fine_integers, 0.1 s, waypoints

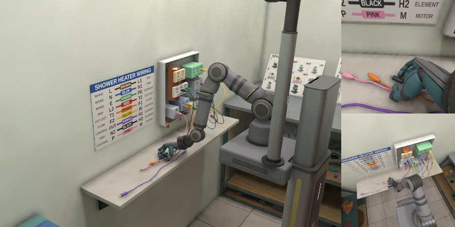R 469 229 6, 17 66 -73, 97 -24 0, 14, tips 11 21 91, 14 57 92, 6 37 63. Base. Camera -510 1363 835, 59 -72 -37, -77 -63 1
46919,22879,583,-20266,-15816,-7933,1379,1074,2051,9127,1418,5729,9154,558,3652,6260,0,0,0

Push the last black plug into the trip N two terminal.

48188,22623,312,-20267,-15819,-7962,1355,1446,2215,9069,1394,5709,9143,559,3657,6227,12,24,1
